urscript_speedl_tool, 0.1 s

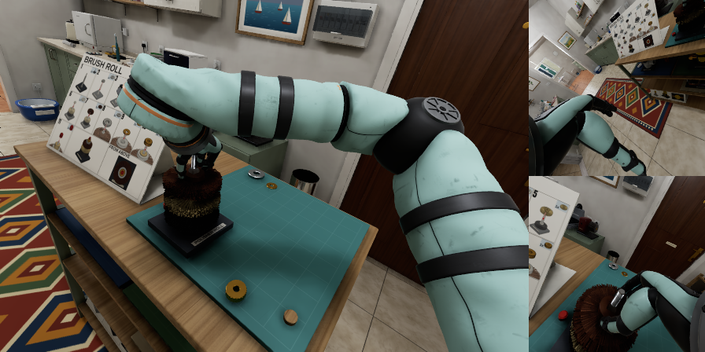R -94 227 393, -28 93 25, 64 -1 76, 22, tips 12 16 104, 12 63 105, 6 37 53. L -367 140 -109, 0 100 0, 53 0 -85, 81, tips 13 10 103, 18 -89 104, 3 -90 105. Base. Head -33 14. Camera 1239, 8 48 87, 99 -17 0

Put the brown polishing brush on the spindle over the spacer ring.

speedl(in_tool([0.000, 0.000, 0.000, 0.00, 0.00, 0.00]), a=5) # right
rq_move(176) # right
set_thumb([-0.001, -0.028, 0.000]) # right
set_index([-0.002, 0.020, -0.005]) # right
set_middle([0.000, 0.000, 0.000]) # right
speedl(in_tool([0.000, 0.000, 0.000, 0.00, 0.00, 0.00]), a=5) # left
rq_move(0) # left
set_thumb([0.000, 0.000, 0.000]) # left
set_index([0.000, 0.000, 0.000]) # left
set_middle([0.000, 0.000, 0.000]) # left
set_base([0.000, 0.000, 0.00])
set_head([0.00, 0.00])
